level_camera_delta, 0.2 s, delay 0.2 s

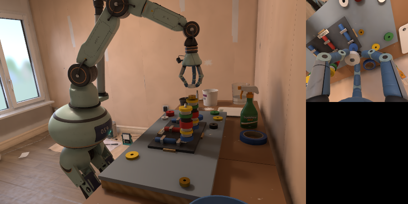R 181 179 981, 0 100 1, 99 0 13, 35, tips 0 -29 146, 18 11 144, -23 14 146. Base. Camera 1196, -2 25 97, 100 8 0

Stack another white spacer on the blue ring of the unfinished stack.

R518496468499500500485t500504499i500500500m504494498 B500500500
